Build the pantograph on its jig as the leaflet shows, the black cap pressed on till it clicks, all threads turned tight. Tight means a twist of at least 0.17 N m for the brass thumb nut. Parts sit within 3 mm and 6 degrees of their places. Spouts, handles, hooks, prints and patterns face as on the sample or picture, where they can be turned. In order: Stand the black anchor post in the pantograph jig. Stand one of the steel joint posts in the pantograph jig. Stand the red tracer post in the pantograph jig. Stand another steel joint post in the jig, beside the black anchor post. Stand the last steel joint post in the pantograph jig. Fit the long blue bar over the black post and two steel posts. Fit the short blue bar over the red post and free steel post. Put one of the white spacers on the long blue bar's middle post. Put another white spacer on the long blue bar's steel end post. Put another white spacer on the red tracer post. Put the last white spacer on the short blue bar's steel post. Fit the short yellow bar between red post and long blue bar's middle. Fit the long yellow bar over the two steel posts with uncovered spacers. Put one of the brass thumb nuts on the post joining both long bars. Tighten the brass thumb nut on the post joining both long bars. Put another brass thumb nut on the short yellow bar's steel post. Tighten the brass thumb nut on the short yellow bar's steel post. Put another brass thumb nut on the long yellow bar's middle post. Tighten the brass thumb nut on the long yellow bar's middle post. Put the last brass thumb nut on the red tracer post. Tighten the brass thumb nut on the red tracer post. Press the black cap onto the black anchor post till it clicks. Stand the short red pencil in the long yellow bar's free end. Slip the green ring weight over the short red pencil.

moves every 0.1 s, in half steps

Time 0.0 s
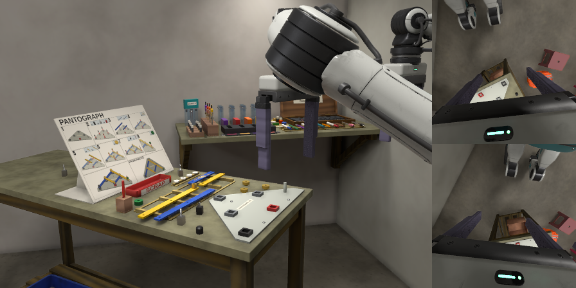C513 R607549480500600500422500438128e681495484 L531553440500600500422500438128e522499367

hold
R496492496 L500490500
R487478491 L500474500
R464470479 L496450494500498500500
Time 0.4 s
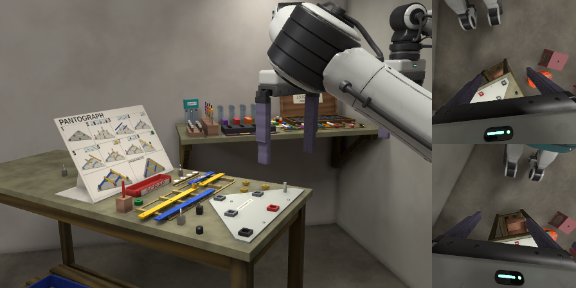C513 R605546478500600500422500438128e679494483 L531549440500600500422500438128e523498367

R437472463 L491430485500494500500
R418480452e418476470 L479424467500488500500
R408490445e411480465 L468428450500482500500e511472465
R405496443e407488461 L457444433500476500500e510472445
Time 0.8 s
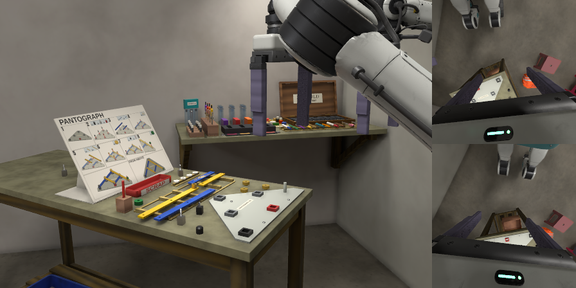C513 R589542469500600500422500438128e662489477 L527534434500600500427500431128e525493363

R405500443e406496457 L450466422500472500500e499484432
R405502443e408502451 L445484416500470500500e487502429
R403502443e408508445 L443494414498470500500e483512429
R408504445e409514441 L445500414498468500500e485518431
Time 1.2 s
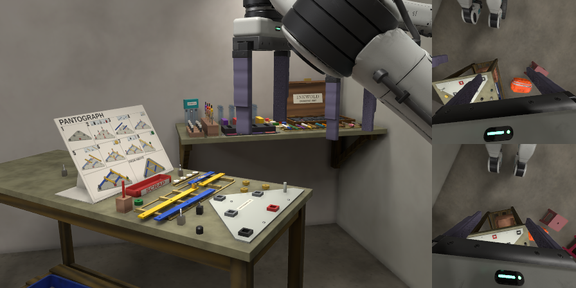C513 R566542455501600500422501438128e641490466 L513530414500600500447500415128e523492347

R412508449 L445502414498468500500e487522433
R429514459 L447504416500470500500e489524437
R452518474 L450508422500472500500e495520440
R475514488 L461514439498478500500e499516454
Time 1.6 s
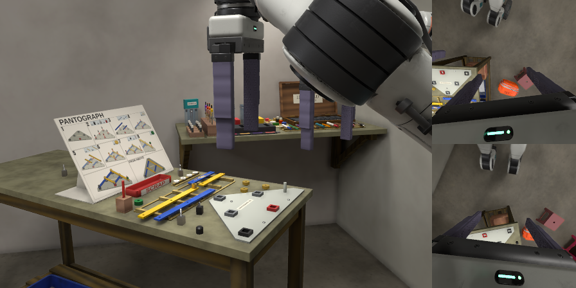C513 R553545447501600500422501438128e625495455 L503531398500600501465501406128e521497333

R492506497 L475518462498486500500
L487514481498492500500
hold
hold
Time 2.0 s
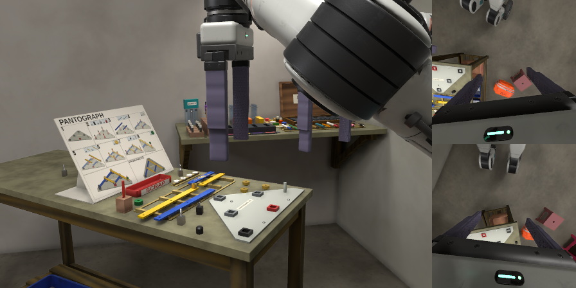C513 R552546447500600500422500438128e625495454 L500533392501600500472500404128e520500329

L500500500
hold
hold
Re497512510
Re491524519
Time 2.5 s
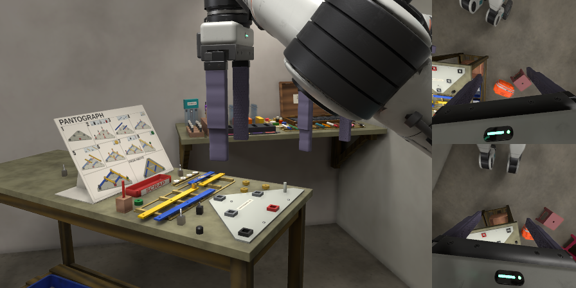C513 R552546447500600500422500438128e625496455 L500533392500600500472500404128e520500329

Re489528519
Re489528517
Re489530515
Re489526511
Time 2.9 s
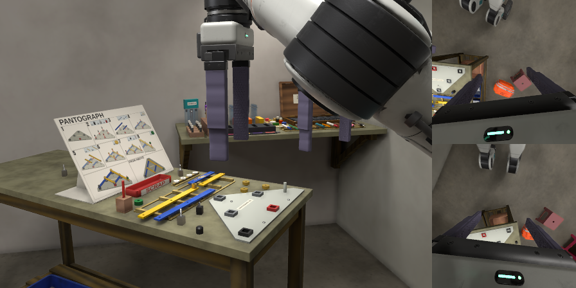C513 R552546447500600500422500438128e622502459 L500533392500600500472500404128e520500329

R500502500
hold
hold
hold
B500500493
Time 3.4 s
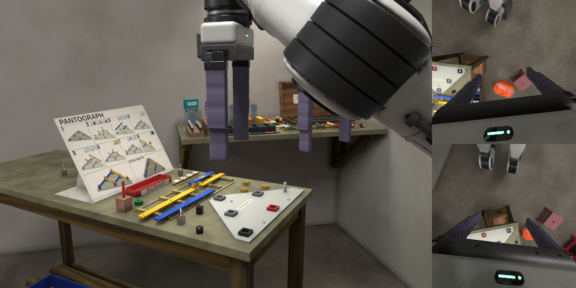C513 R552546447500600500422500438128e622504460 L500533392500600500472500404128e520500329

B500500478
R500500502 L500500502 B500500460
L502500504 B500500446
R502500502 L502500504 B500500438
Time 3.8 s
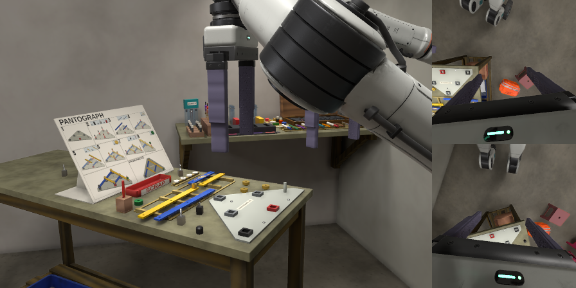C513 R560546456500600500416500446128e631504461 L502533407501600500462500408128e516500342

B500500436
B500500440
B500500450
B500500465
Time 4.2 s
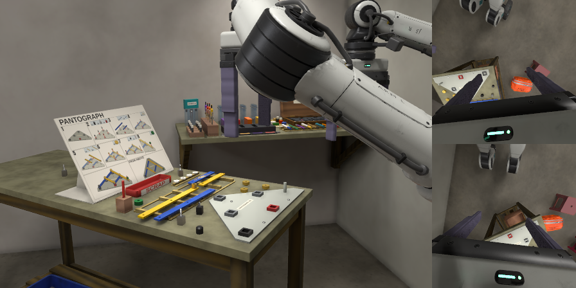C513 R577546469500600500407500462128e647504461 L511533431500600499446500416128e512500365

B500500482
R498500498 L498500498
L498500496
hold
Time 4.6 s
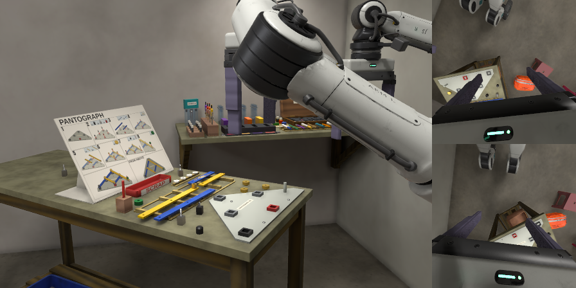C513 R579546470500600500406500465128e649504461 L512533435500600500443500418128e512500368

hold
hold
B501500499
B505500495
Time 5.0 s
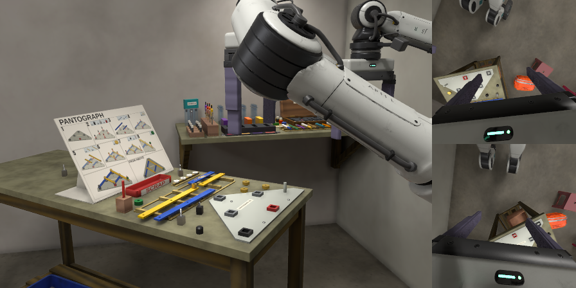C513 R579546471500600500406500466128e649504461 L512533435500600500443500418128e512500368

B513500488
B522500480
B530499472
B537499465
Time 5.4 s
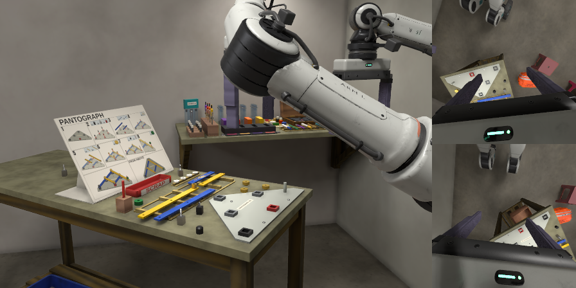C513 R583546484500600500404500472128e651504468 L514533454500600500438500422128e509500383

R502500502 L502500504 B543498459
B549498453
B555497448
B560497443
